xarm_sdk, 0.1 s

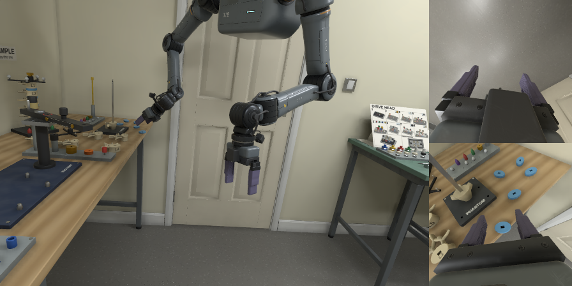R 232 -511 884, 27 -72 -64, -94 -35 0, 63. L 273 301 884, 0 11 -99, -5 -99 -11, 94. Base. Camera 789 771 1213, -62 -73 -29, -78 62 11
right.set_servo_cartesian([232.2, -510.8, 883.5, 179.9, -49.9, -69.3])
right.set_gripper_position(570)
left.set_servo_cartesian([272.7, 300.9, 883.8, -173.9, 0.1, -2.9])
left.set_gripper_position(850)
base.move(0.0, 0.0, 0.0)

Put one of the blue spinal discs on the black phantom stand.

right.set_servo_cartesian([232.9, -510.1, 873.5, 179.9, -49.9, -69.3])
left.set_servo_cartesian([273.0, 300.7, 884.1, -173.9, 0.1, -2.9])
base.move(0.0, -0.1, 0.0)
